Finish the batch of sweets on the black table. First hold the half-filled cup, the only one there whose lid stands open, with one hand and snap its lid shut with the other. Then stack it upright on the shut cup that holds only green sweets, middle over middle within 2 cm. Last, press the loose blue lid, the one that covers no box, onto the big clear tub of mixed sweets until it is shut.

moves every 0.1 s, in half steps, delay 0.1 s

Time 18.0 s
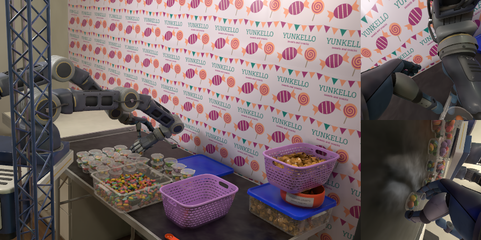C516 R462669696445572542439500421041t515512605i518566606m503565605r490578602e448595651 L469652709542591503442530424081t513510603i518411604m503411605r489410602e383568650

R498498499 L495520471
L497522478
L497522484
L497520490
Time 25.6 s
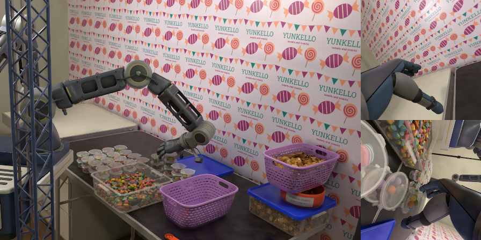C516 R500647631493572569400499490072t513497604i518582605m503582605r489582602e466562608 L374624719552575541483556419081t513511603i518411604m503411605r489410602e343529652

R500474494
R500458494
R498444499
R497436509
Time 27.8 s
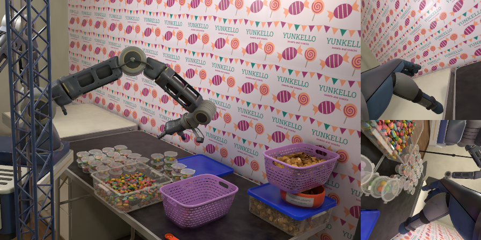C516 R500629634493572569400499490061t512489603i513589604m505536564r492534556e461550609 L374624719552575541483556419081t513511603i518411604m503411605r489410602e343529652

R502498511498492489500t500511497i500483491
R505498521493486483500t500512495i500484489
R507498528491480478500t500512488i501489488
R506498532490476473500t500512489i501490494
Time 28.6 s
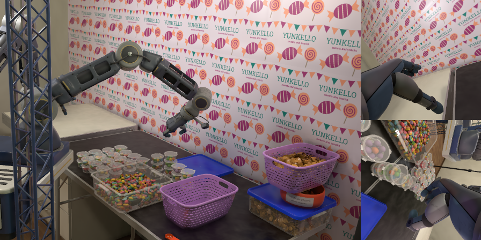C516 R503629645498581559410525464020t514515591i514559592m505537563r492534555e454546622 L374624719552575541483556419081t513511603i518411604m503411605r489410602e343529652

R507496534488474475500i500498500
R507496534487474476500e472504552
R507498534487472476500t500502500e467512565
R507500534486472478500t501503500e464518568
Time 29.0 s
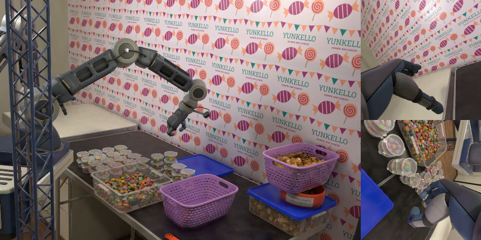C516 R505629651502585552422534447016t513518590i514557592m505537563r492534555e450546629 L374624719552575541483556419081t513511603i518411604m503411605r489410602e343529652

R507498534486472478500t500502500i500497499m500500499e465520564
R507500534486472478500t501502500i500500499e465522558
R507500534486472480500e466524554
R508502532486472480500i500501500e466530554
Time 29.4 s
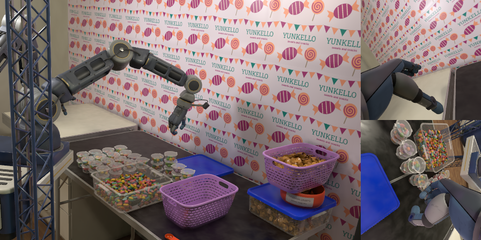C516 R507629660506590543444539427012t514521590i514556591m505537562r492534555e441552645 L374624719552575541483556419081t513511603i518411604m503411605r489410602e343529652

R508504532486470480500t500501500m500500501e465534553
R508506532485470482500e467536548
R507508534484470484500e470540545 L501498498
R506512532482470483500e467546546
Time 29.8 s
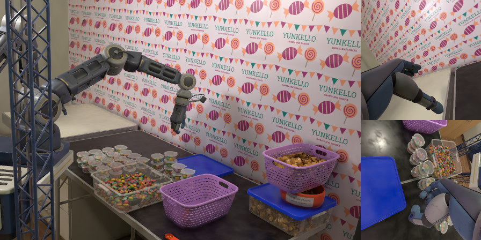C516 R509630666510593535464536414012t514522590i514557591m505537562r492534555e435557653 L374624719552575541483556419081t513511603i518411604m503411605r489410602e343529652

R506514532482470483500e467544541
R507514530484470484500e471540534
R507516528484468486500e472542531
R506520525481468487500e472550531
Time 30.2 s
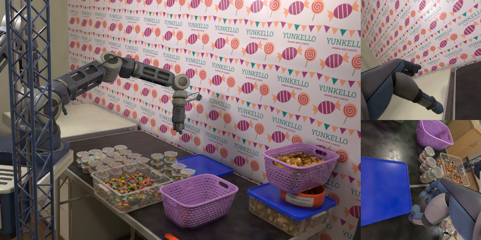C516 R511634673514596526488528405012t514522590i514557591m505537563r492534555e429566662 L374624719552575541483556419081t513511603i518411604m503411605r489410602e343529652

R505520527481468487500e471554530
R504522525483470488500
R505524523482470490500
R505524523482468490500e476546519
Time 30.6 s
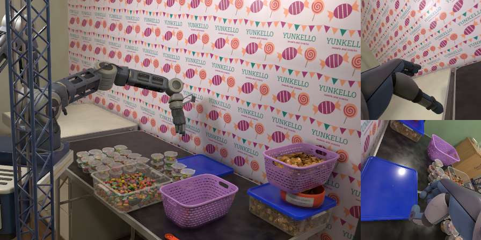C516 R512638678517597517513514402012t514522590i514557591m505537563r492534555e423576668 L374624719552575541483556419081t513511603i518411604m503411605r489410602e343529652

R504524525482468492500e477552517
R505524523480468491500e478554516
R505524523479468493500e479554512
R505526523481468493500
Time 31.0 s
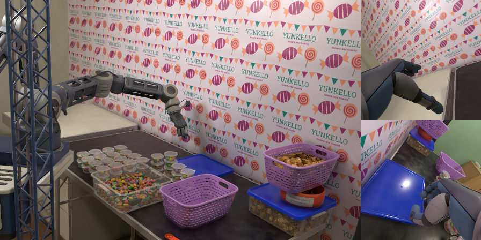C516 R514645684521598506539497408012t514522590i514557591m505537563r492534555e418589672 L374624719552575541483556419081t513511603i518411604m503411605r489410602e344529653

R504528520481468493500
R503534516480470495500
R504546514482474496500e489558500
R503560510488482498500e499564496
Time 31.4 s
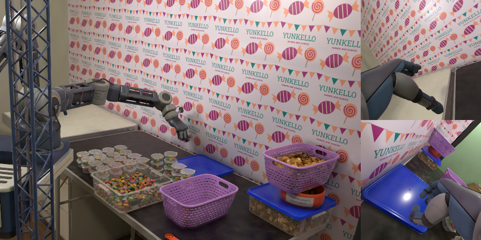C516 R515652688524597497559483421012t514522590i514557591m505537563r492534555e415598673 L374624719552575541483556419081t513511603i518411604m503411605r489410602e344529653

R501566504494490498500
R500550500
R498526499
R499504497
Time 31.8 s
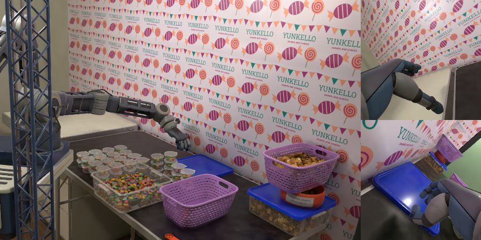C516 R516663689526597494563479426012t514522590i514557591m505537563r492534555e415606672 L374624719552575541483556419081t513511603i518411604m503411605r489410602e344529652

R499498497
hold
R501502498
R501514496
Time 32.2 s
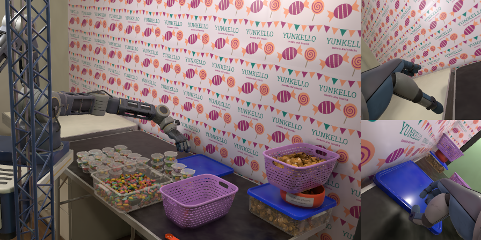C516 R516664689526597494563479426012t514522590i514557591m505537563r492534555e416607672 L374624719552575541483556419081t513511603i518411604m503411605r489410602e344529652

R502524494
R501528496
R501526496
R501522498
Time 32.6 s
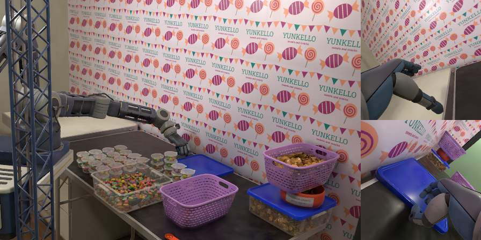C516 R516670688526597494563479425012t514522590i514557591m505537563r492534555e417610670 L374624719552575541483556419081t513511603i518411604m503411605r489410602e344529652

R500514500
hold
hold
hold
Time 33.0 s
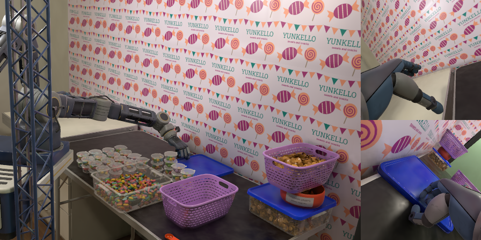C516 R516672688526597494563479425012t514522590i514557591m505537563r492534555e418612669 L374624719552575541483556419081t513511603i518411604m503411605r489410602e344529652

hold
R499498497
hold
hold
R501500498
hold
hold
R498498499
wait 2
Rt500504500i500496501
Rt500505500
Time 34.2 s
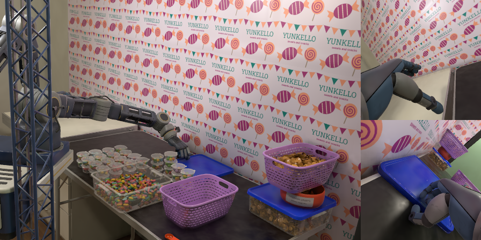C516 R516673688526597494563479425012t514522590i514557591m505537563r492534555e418612669 L374624719552575541483556419081t513511603i518411604m503411605r489410602e344529652

Ri500495500
Rt500499500i501495500
Rt500498500i501494500
hold
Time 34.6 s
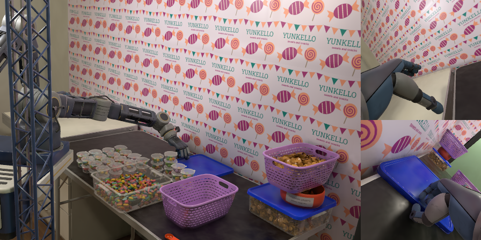C516 R516673688526596494563479426007t514525591i515553592m505537563r492534555e418612669 L374624719552575541483556419081t513511603i518411604m503411605r489410602e344529652

Ri500495500
Ri500495500
Ri500495500
hold
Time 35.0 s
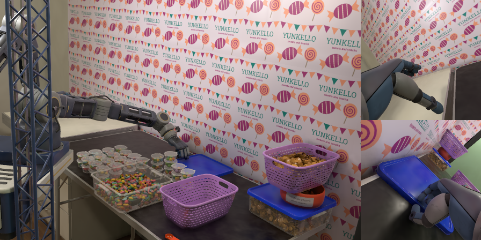C516 R516672688526596494563479425006t514523591i515547591m505537563r492534555e418612669 L374624719552575541483556419081t513511603i518411604m503411605r489410602e344529652

Rt500502499i500500501
Rt500506498i500498499m500500498r500500499
Rt501509497i501495497m500500497r500500497
Rt501509496i501493496
Rt501509497i501493497m500500497
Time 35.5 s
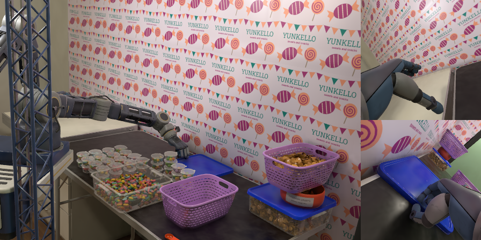C516 R516673689526597494563479425002t514525590i516544590m505537561r492534554e418612669 L374624719552575541483556419081t513511603i518411604m503411605r489410602e344529652

Rm500500497r500500498
Rr500500498
Rt501509496m500500497r500500498
hold
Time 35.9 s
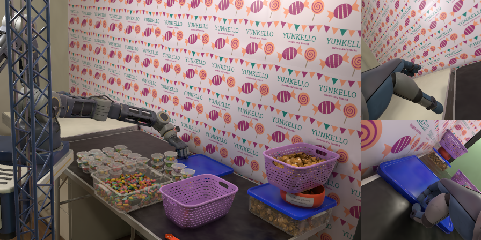C516 R516672688526597495563479425002t514526591i516544591m506537557r492534551e418612670 L374624719552575541483556419081t513511603i518411604m503411605r489410602e344529652

R499498497m500500497r500500498
R499492497501500503500
R498486495505500504500
R498474493508500507500t500507496i501494497m500501498r500501498
R498462493513500511500t500504498i501496498
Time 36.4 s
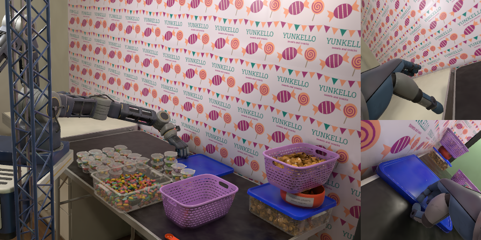C516 R516671688523597497564482425001t515526591i516544592m506537554r492534549e417608671 L374624719552575541483556419081t513511603i518411604m503411605r489410602e344529652

R498452489516500514500t500503498i501497498m500501499
R499442485520500515500i501496497r500501500
R501434479523500519500t501505498i501495497r500501500
R505428474526500522500i501494496
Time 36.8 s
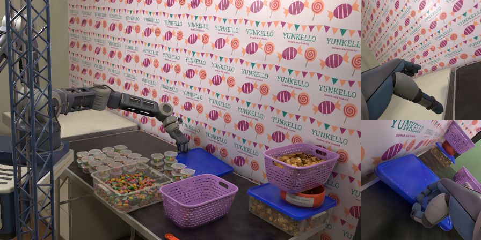C516 R515662687515599507565496424002t515526590i516545592m506538553r492535548e416598672 L374624719552575541483556419081t513511603i518411604m503411605r489410602e344529652

R510426472526500524500r500501499
R515426469528500524500t500502499i500496498
R520428467528500524500m500500501r500500501
R524430466528500524500
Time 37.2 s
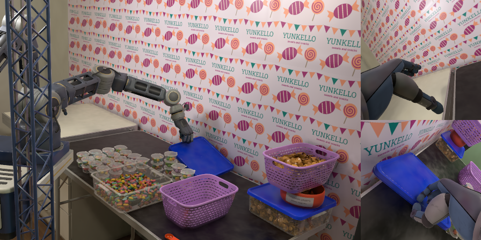C516 R517646681496596529562525426002t514526590i516544592m506538553r492536547e425573666 L374624719552575541483556419081t513511603i518411604m503411605r489410602e344529652

R529434466528500524500i501496497
R530438462528500522500
R528448463525500519500
R524460468518500515500
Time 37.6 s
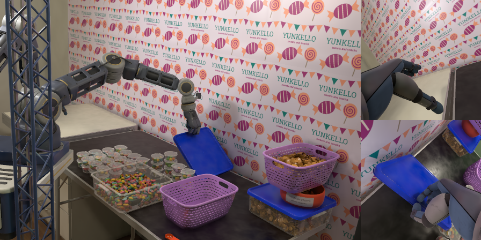C516 R522634675482587546557547433002t514526590i516545592m506538554r492536548e435564657 L374624719552575541483556419081t513511603i518411604m503411605r489410602e344529652

R515476482511500510500 L498498499
hold
hold
hold
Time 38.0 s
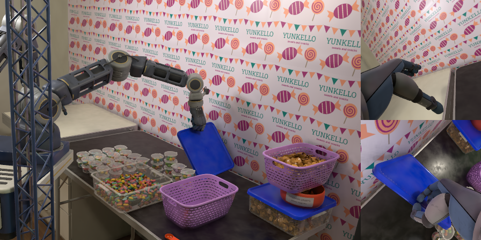C516 R525628672475581554553558438002t514527590i516545592m506538554r492536548e442561650 L374624719552575541483556419081t513511603i518411604m503411605r489410602e343529652

hold
R499498497
R499500496 L499498497
hold
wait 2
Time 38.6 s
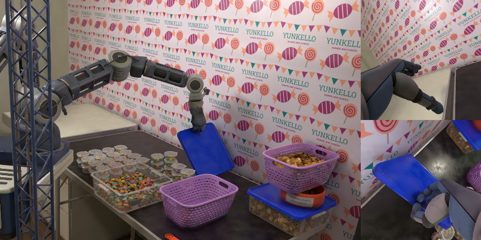C516 R525629671475581554553558437002t514527590i516545592m506538554r492536548e442561650 L374624719552575541483556419081t513511603i518411604m503411605r489410602e343529652

R499496497
R499492497
R499484497
R499476497
R497468497
R497460497
